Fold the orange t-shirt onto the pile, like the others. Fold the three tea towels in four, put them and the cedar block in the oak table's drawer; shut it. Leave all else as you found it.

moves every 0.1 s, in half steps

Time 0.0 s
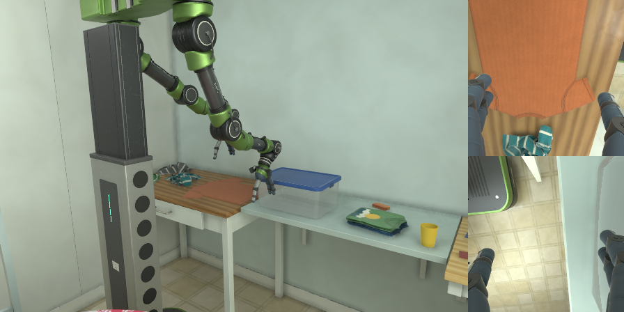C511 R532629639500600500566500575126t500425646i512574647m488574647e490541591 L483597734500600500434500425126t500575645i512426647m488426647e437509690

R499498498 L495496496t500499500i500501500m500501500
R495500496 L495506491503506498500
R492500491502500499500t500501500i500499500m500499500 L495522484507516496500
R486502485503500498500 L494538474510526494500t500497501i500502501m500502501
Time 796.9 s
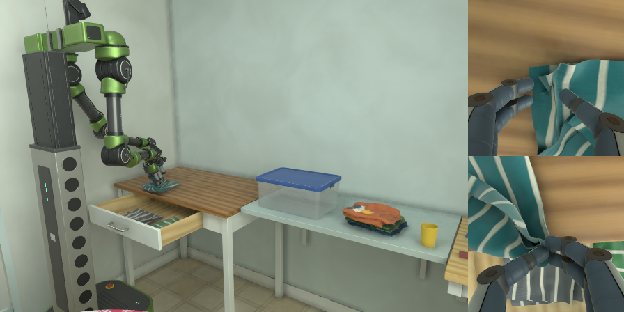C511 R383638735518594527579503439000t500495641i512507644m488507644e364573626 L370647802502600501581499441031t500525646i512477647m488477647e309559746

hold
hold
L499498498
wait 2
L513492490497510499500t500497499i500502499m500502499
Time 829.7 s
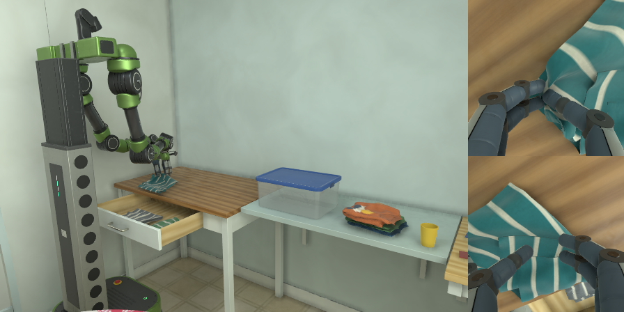C511 R391633780507600503550500414031t500475645i512524646m488523646e381581678 L368644811511599513524510404000t500505641i512491645m488492645e310577749

R560530569495472496500
R551530558497472495500
R543532549496472493500
R535532539496472493500
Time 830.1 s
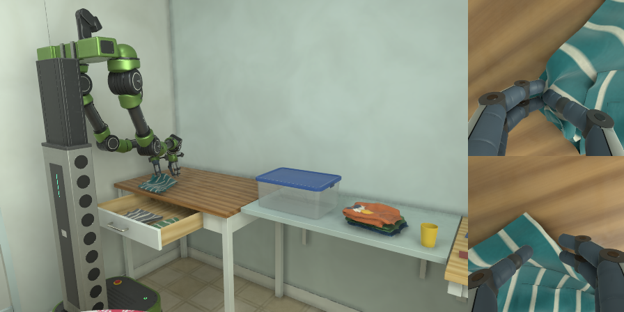C511 R399638790509600502562496422031t500475645i512524646m488523646e386574692 L368644811511599513524510404000t500505641i512491645m488492645e310577748

R527532530496474493500
R520534521498480497500
R514536515499486498500
R509534511
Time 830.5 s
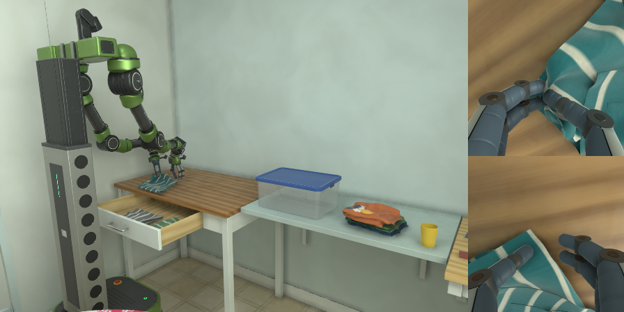C511 R404645796512599501573492432031t500475645i512524646m488523646e389567701 L368644811511599513524510404000t500505641i512491645m488492645e310577748

R504532507500494500500
R500526504
R500520500
R499512498
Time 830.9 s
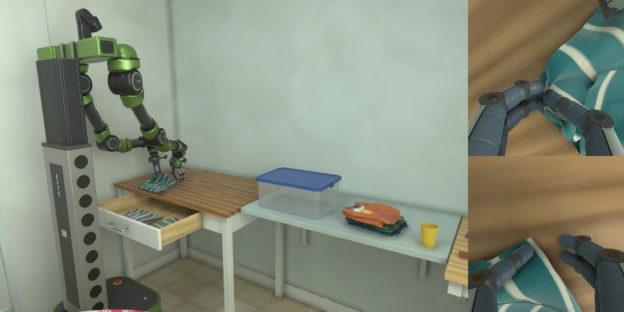C511 R405650797512599501574492434031t500475645i512524646m488523646e390564706 L368644811511599513524510404000t500505641i512491645m488492645e310577748

R500510496
hold
hold
Rt500499500
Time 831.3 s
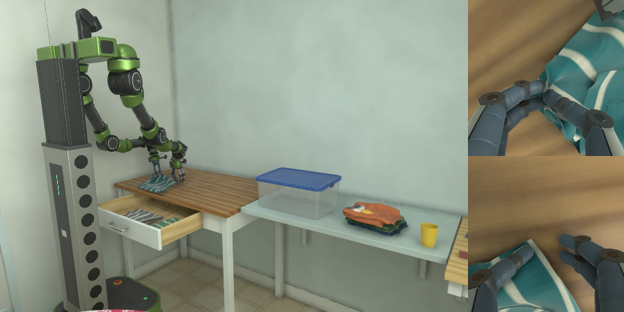C511 R404651797511599501574492434031t500475645i512524646m488523646e391563706 L368644811511599513524510404000t500505641i512491645m488492645e310577748

hold
hold
R508500493 L510500494
R517500490t500499501 L520504490
R522500487 L528508488
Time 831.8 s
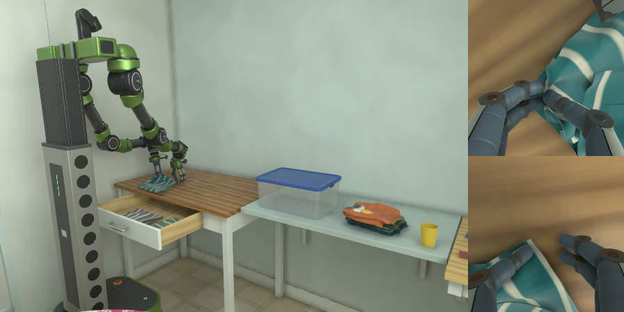C511 R406651797511599501575492434032t500474645i512524646m488523646e391564706 L370644810511599513524510404000t500505641i512491645m488492645e311577748

R524500486 L531510489
R524502486 L528512488
R522502487499500498500 L525512487
R521502488 L522514489
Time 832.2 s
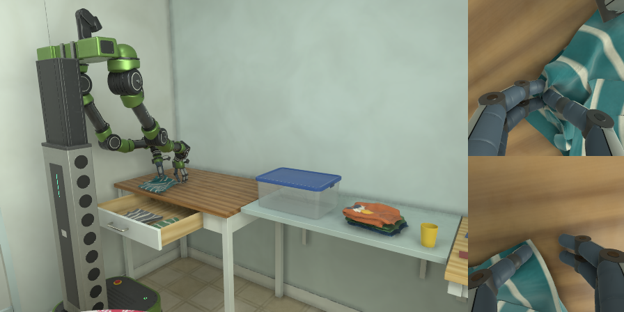C511 R410651795511599501574492434032t500474646i512524646m488523646e393564705 L374647809511599513524510404000t500505641i512491645m488492645e313576749

R518502487t500501500 L520512490
R516502488 L518514491
R514502489 L516512492
R511502491t500501500 L510508494
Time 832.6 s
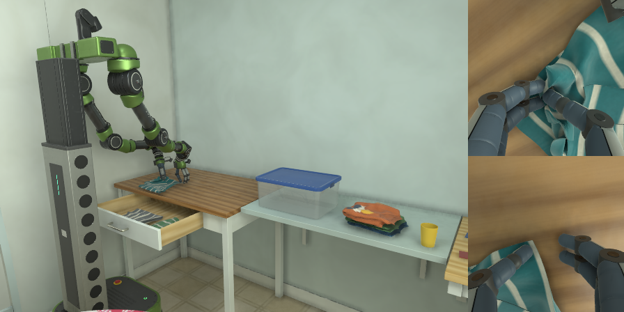C511 R412651794512599501575492434032t500474646i512524646m488523646e393564704 L377649808511599513524510404000t500505641i512491645m488492645e315575750

hold
hold
Rt500501500 L501500497
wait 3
R501490495500500500500 L499496498502500499500
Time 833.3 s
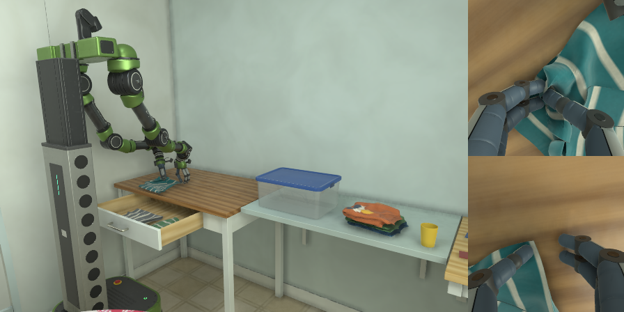C511 R413651794512599501575492434031t500475646i512524646m488523646e394565704 L378650807511599513524510404000t500505641i512491645m488492645e315575750

R500476493501502502500 L499494498503500498500
R499466491 L497492499505500497500
R498460489503504501500 L497490499505502497500
R495458480502506503500 L497488499506510499500
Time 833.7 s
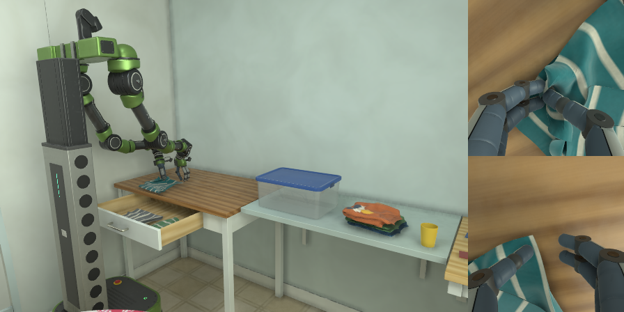C511 R413646793511599502574493433031t500476646i512524646m488523646e393567701 L378649808513598516524512404000t500505641i512491645m488492645e314576748

R492456467503508505500 L497488499505520501500
R484456449503508505500 L498488501505530504500
R479456433503510505500t500501500 L499488503504534507500
R473458420503510505500i500499500m500499500 L499486503504534507500
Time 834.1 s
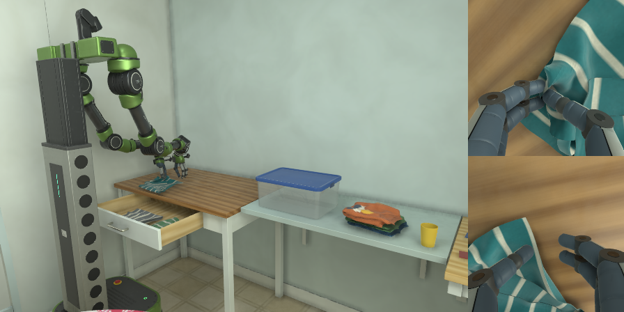C511 R411640787508600503571496430031t500476646i512524646m488523646e390574691 L377647808513598516511515402000t500505641i512491645m488492645e315576749

R471460412504510507500i500499500m500501500 L498488504504534507500
R467470410504510507500m500499500 L498490504506534506500
R466478413503510505500t500501500m500501500 L498492504505534504500
R465488418503510505500i500499500m500499500 L499494503505530504500
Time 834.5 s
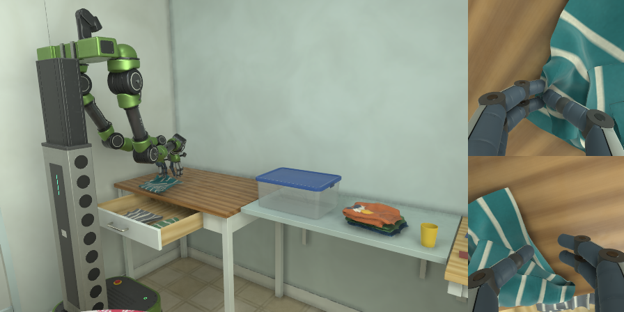C511 R405634771505600506566501425029t500477646i512523646m488523646e385581675 L377645809513598516489518402000t500505641i512491645m488492644e317574751

R466494424503510505500 L498496501503528505500
R469500428503512505500 L500500500503526505500
R468502431503512505500i500501500m500501500 L501500502503524505500
R468506431503512505500i500499500m500499500 L501500502503524505500
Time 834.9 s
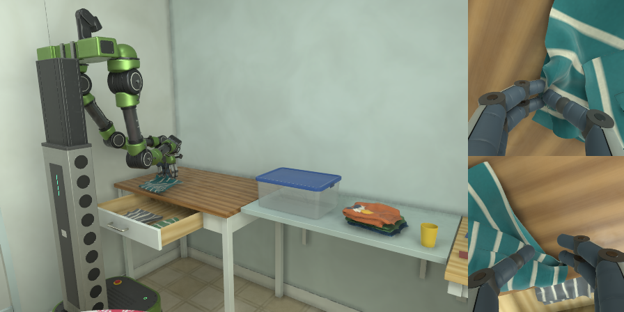C511 R400634761503600507562504421028t500477645i512522646m488523646e380585661 L377646809513598516475519405000t500505641i512491645m488492644e319573752

R466508432503510505500 L499500503503524505500
R466514432503510505500i500499500 L498502501505524504500
R464518433503510505500i500501500m500501500 L498506501504524502500
R463524434505510504500t500505499i500498500m500498500 L498508501504522502500
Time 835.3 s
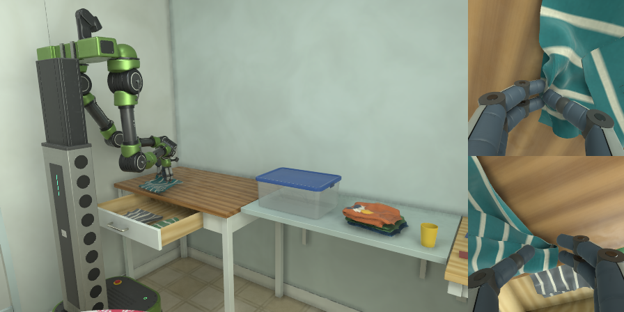C511 R394636748500600509556508418027t500477645i512522646m488522646e376586649 L377646810513598516460520410000t500505641i512491645m488492644e321572752

R465526437505510504500t500501500i500499500m500499500 L498508501502522503500
R475520454t500505498i500496499m500497499 L500504500502516503500
R487512475501504502500t500498500i500500501m500500501
R495504491
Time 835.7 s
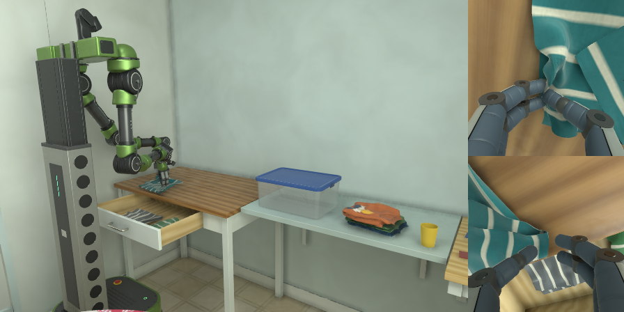C511 R390639742499599511553510416023t500480645i512520646m488521646e372585639 L377647810513598516453520414000t500505641i512491645m488492644e322571753

Rt500497501i500502501
hold
hold
L499502498
L499506498
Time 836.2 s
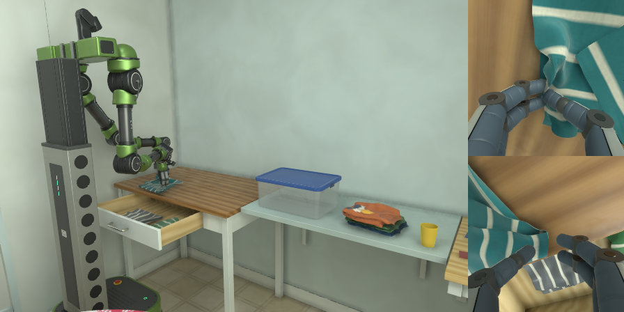C511 R390639742499599511553510416026t500478645i512521647m488521647e372585638 L377647810513598516453520414000t500505641i512491645m488492644e322571753

L502510499
L502510499
L502512499
L500510500
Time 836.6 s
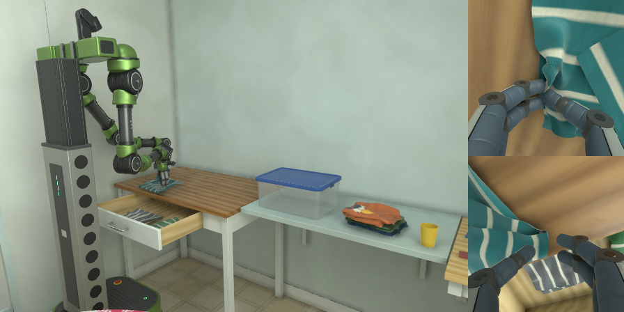C511 R390639742499599511553510416026t500478645i512521647m488521647e372585639 L378649810513598516453520414000t500505641i512491645m488492644e323571754

L502506503t500490496i500510496m500510496
L504500507t500503501i500500499m500499500
L505496509t500513504i500491502m500491502
L505496509t500513504i500492502
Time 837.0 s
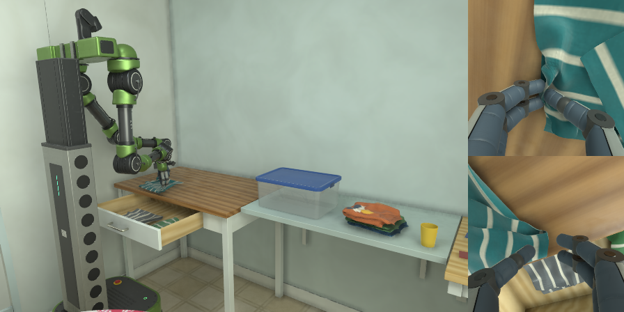C511 R390639742499599511553510416026t500478645i512521647m488521647e372585639 L378650811513598516453520414001t500508643i512490645m488490645e324569755

L502496508t500515503i500489502m500489502
Lt500508501i500494501m500493501
L501496502t500504500m500496500
L500492500
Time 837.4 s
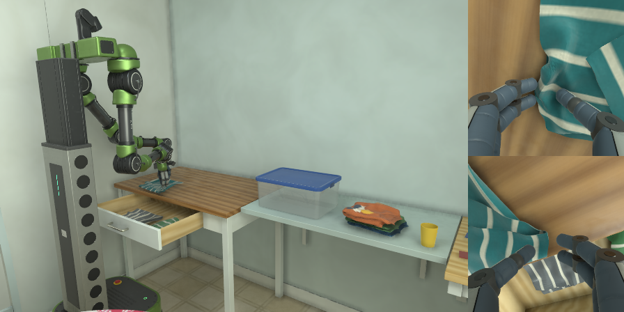C511 R390639742499599511553510416026t500478645i512521647m488521647e372585639 L379650813513598516453520414024t500521645i512481647m488480647e325568756

L499480498
R499500498 L499468498
R499508498 L499464498
R499518498 L499466498500498500500
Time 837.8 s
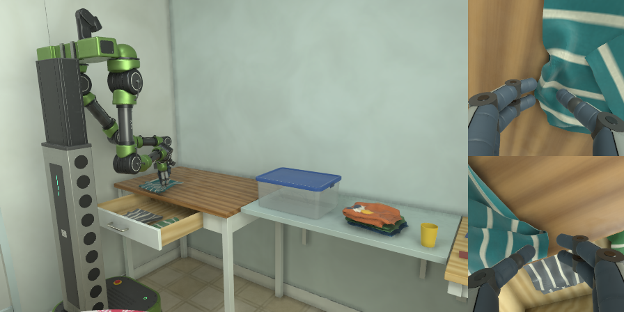C511 R390640742499599511553510416026t500478645i512521647m488521647e372585639 L379646813513598516453520414024t500521645i512480647m488480646e324569755

R499524498 L500476493497488499500
R499526498 L501482486495478499500
R500524500 L502488476491468501500
R499524498 L502490468490466499500
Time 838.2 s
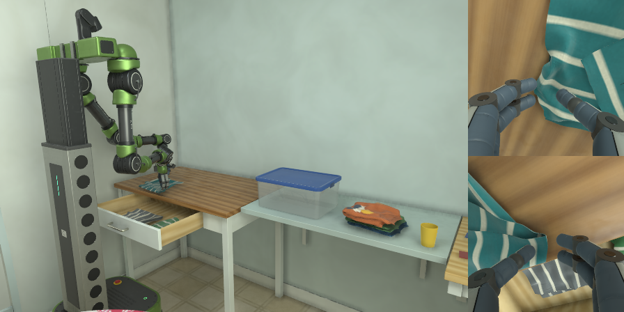C511 R390644742499599511553510416026t500478645i512521647m488521647e372585639 L379643811512598515461518410024t500521645i512480647m488480646e323570755

R499520498 L503492459490464499500
R499520498 L503494454490464499500
R499516498 L502496452490464499500
R499514498 L504496456488464500500
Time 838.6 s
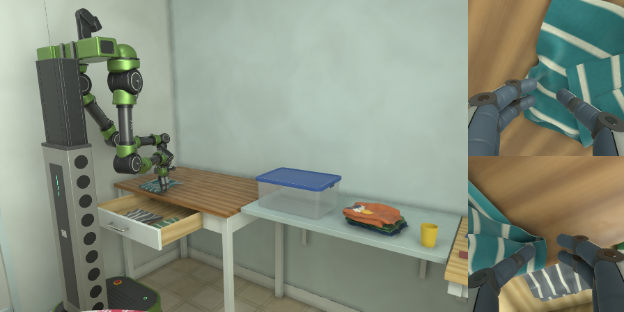C511 R390647742499599511553510416026t500478645i512521647m488521647e372585639 L380642804509599512481513403024t500521645i512480647m488480646e321573751

R499512498 L503498459488466500500
R499510498 L503500463486466499500
R500508500 L502504464486466499500
R499508498 L501506467486466499500
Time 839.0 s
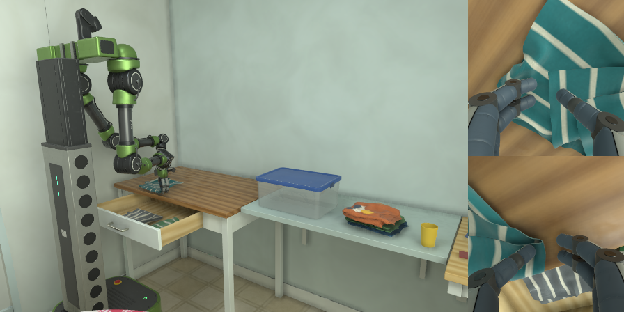C511 R390649742499599511553510416026t500478645i512521647m488521647e373585639 L380642798507600506500506400024t500521645i512480647m488480646e318575748

R499506498 L502508468486466499500
R499506498 L500510469486468499500
L501508478490478499500
L500504488495488499500
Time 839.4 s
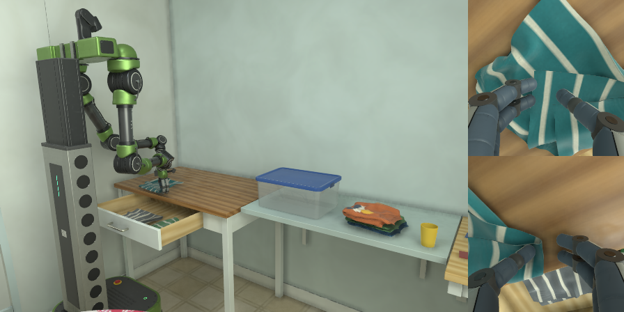C511 R390650742499599511553510416026t500478645i512521647m488521647e373585639 L381643793507600500517499401024t500521645i512480647m488480646e316576747

hold
hold
hold
L499506498
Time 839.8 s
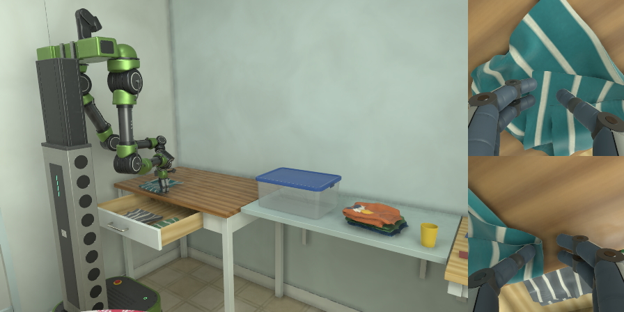C511 R390651742499599511553510416026t500478645i512521647m488521647e373585639 L381644793507600499520497402024t500521645i512480647m488480646e316576747

L499514498
L499522498
L499522498
L499520498
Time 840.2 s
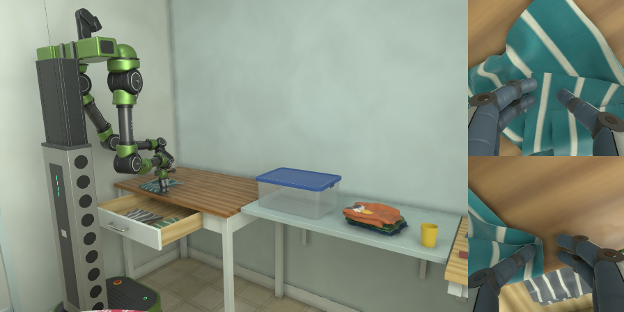C511 R390651742499599511553510416026t500478645i512521647m488521647e373585639 L381647792507600499520497402024t500521645i512480647m488480646e317576747

L499516498
L499514498
L499514498
L499512498
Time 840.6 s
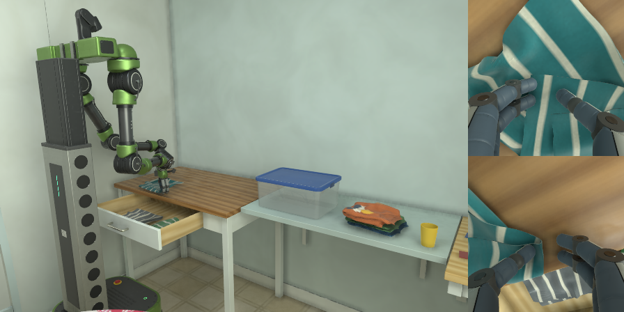C511 R390651742499599511553510416026t500478645i512521647m488521647e373585639 L381650792507600499520497402024t500521645i512480647m488480646e317575747

Ri500499499m500499499 L499510498t500498500i500502500m500502500
R497498499t500506498i500494498m500494498 Lt500494498i500505498m500504499
Rt500503500i500496500m500496500 L501502497t500497500i500504500m500503500
R497498502t500504499i500497499m500497499 L500502496t500496499i500504499m500503499
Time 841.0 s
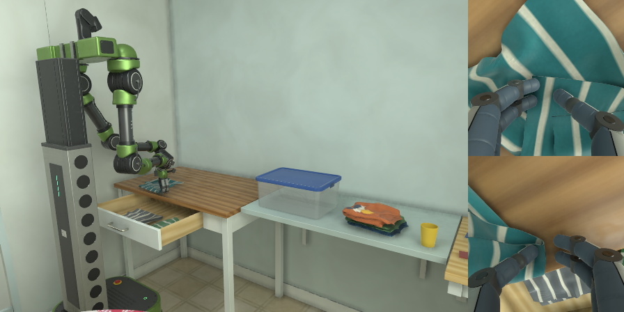C511 R390651742499599511553510416019t500481645i512517646m488518646e373585639 L381651792507600499520497402017t500518645i512484646m488482646e317575748

R497498502t500510497i500492498m500492498 Lt500491497i500508498m500508498
R498498504t500501500i500499500m500499500 L500500496t500499500i500499500m500501500
R498498504t500504499i500496499m500496499 L500500496t500496499i500504499m500504500
R498498504t500498503i500501502m500500502 L500498496t500502503i500500502m500499502
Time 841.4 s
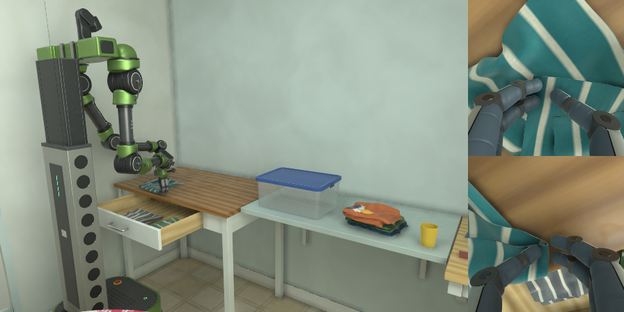C511 R389650742499599511553510416011t500486644i512514645m488514645e373585640 L381651792507600499520497402010t500513644i512487645m488486645e317575747

R495498503t500500501i500500501m500500501 L500498496t500499502i500502501m500502501
Rt500508497i500493498m500493498 L500498496t500499502i500502501m500503501
R497498502t500504500i500496500m500496500 L500498496t500496500i500505500m500504500
R498496504t500502501 L500498496t500495500m500504500
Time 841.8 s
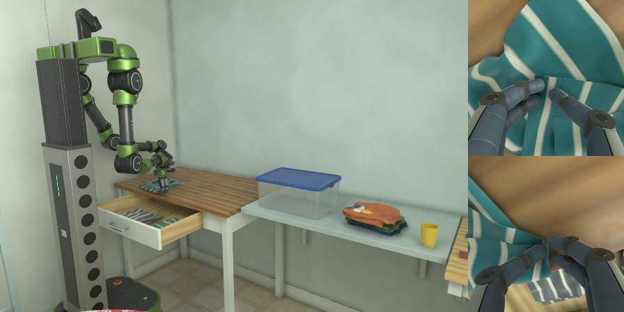C511 R389650743499599511553510416003t500490644i512510645m488510645e373585640 L381651792507600499520497402005t500511645i512490647m488488646e317576747

Rt500500503i500498502m500498502 L500498496t500495500i500505500m500505500
Rt500502501i500497501m500497501 Lt500495500i500505500
Rt500504500i500496500m500495500 Lt500495500i500505500m500505500
Rt500505500i500494500m500494500 Lt500495500i500505500m500505500
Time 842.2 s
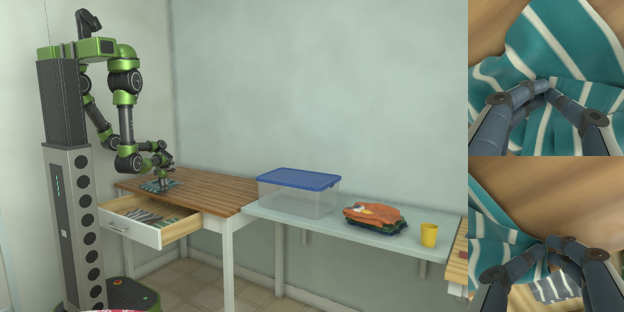C511 R389650743499599511553510416001t500490646i512509647m488508647e373585641 L381651791507600499520497402000t500506646i512495647m488492647e317576747

Rt500505500i500494500m500494500 L499496498t500495500i500505500m500505500
R500494500t500501499i500493499m500493499 L499492498m500505500
R501490502t500506497i500494497m500494497 L499486498m500506500
R502482503t500517492i500487494m500487494 L499480498t500491495i500508496m500506497
